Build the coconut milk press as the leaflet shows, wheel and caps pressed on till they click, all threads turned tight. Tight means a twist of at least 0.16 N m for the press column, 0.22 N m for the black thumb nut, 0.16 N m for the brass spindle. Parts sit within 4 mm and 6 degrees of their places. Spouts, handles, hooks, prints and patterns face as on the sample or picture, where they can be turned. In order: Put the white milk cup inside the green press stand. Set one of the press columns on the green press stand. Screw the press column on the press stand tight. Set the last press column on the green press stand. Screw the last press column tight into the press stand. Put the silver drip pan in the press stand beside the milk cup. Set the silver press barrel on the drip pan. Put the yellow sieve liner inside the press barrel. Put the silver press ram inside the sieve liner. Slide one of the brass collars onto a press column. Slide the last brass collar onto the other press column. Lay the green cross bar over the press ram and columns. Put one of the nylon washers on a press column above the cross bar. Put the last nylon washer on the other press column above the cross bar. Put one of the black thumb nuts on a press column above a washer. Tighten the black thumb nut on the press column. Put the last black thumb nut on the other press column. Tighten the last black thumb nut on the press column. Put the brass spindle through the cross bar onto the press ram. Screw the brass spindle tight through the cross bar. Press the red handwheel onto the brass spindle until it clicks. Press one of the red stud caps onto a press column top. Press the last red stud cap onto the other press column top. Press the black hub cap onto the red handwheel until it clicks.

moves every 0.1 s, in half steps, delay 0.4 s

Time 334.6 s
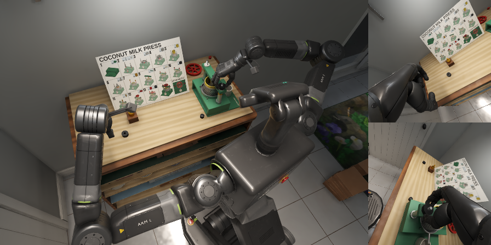C556 R546691433501600500400501508024t513528624i524567625m506567625r490541557l479540552e648648436 L437663355500600500541500409021t517478607i517428608m506457574r490460566l478461560e442663272

R502496501500588500500t510527491m500485494r499501499
R502498501500472500500e523520500 L502498501
Rt515527490
R506498501
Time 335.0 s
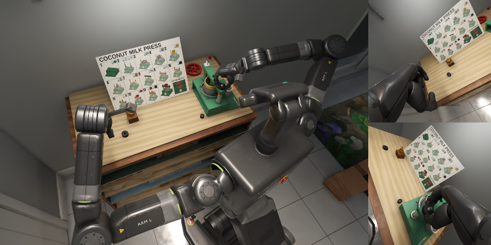C556 R546691432500600500421500562024t511528624i524566625m506567626r490542557l478541551e643640435 L437663355500600500541500409021t517478607i517428608m506457574r490460566l478461560e442663272

hold
Rt506527490i497483494r500501500
R498498496500504500500t507530489i496481494m499485494
R498498496500516500500t507531488m499485493
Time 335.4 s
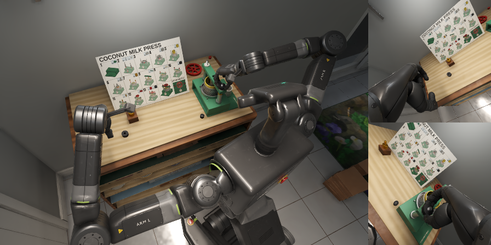C556 R546691433500600500425500566024t515528624i525567625m507566625r490542556l478541551e642639435 L437663356500600500541500409021t517478607i517428608m506457574r490460566l478461560e442663272

R496498495497528501500
R498498496497534501500t509531488
R498498496500534500500
R499498497500532500500t514531488m499483493
